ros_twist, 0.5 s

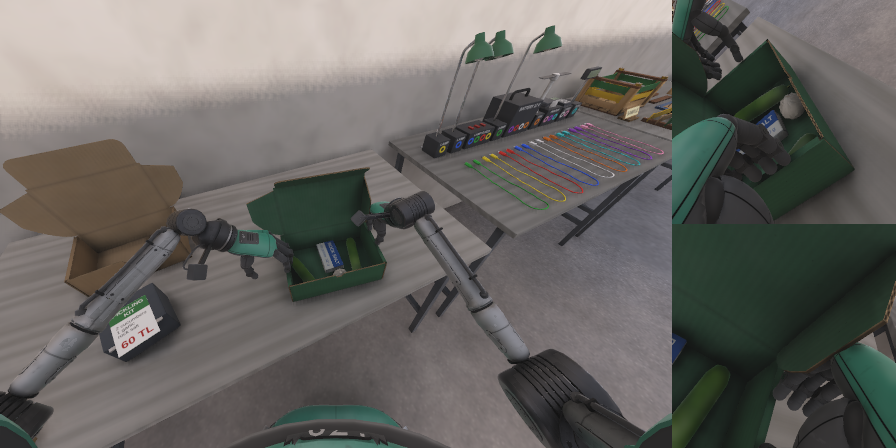R 546 -110 880, 4 1 -100, 98 20 4, 37, tips 15 21 125, 21 73 126, 4 73 125, -12 73 122, -28 75 109. L 426 162 876, 2 -6 -100, -27 96 -6, 63, tips 15 -8 124, 21 -86 126, 4 -86 125, -12 -86 121, -27 -88 109. Base. Head 0 43. Camera 103 0 1377, 69 0 -72, 0 -100 0

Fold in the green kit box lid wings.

right_twist: {linear: {x: 0.001, y: 0.001, z: -0.018}, angular: {x: -0.02, y: 0.04, z: 0.00}}
right_gripper: {position: 0.037}
right_thumb: {thumb_x: 0.000, thumb_y: 0.000, thumb_z: 0.000}
right_index: {index_x: 0.000, index_y: 0.000, index_z: 0.000}
right_middle: {middle_x: 0.000, middle_y: 0.000, middle_z: 0.000}
right_ring: {ring_x: 0.000, ring_y: 0.000, ring_z: 0.000}
right_little: {little_x: 0.000, little_y: 0.000, little_z: 0.000}
left_twist: {linear: {x: 0.000, y: 0.000, z: 0.000}, angular: {x: 0.00, y: 0.00, z: 0.00}}
left_gripper: {position: 0.070}
left_thumb: {thumb_x: 0.000, thumb_y: 0.000, thumb_z: 0.000}
left_index: {index_x: 0.000, index_y: 0.000, index_z: 0.000}
left_middle: {middle_x: 0.000, middle_y: 0.000, middle_z: 0.000}
left_ring: {ring_x: 0.000, ring_y: 0.000, ring_z: 0.000}
left_little: {little_x: 0.000, little_y: 0.000, little_z: 0.000}
cmd_vel: {linear: {x: 0.000, y: 0.000}, angular: {z: 0.000}}
head: {pan: 0.00, tilt: 0.00}
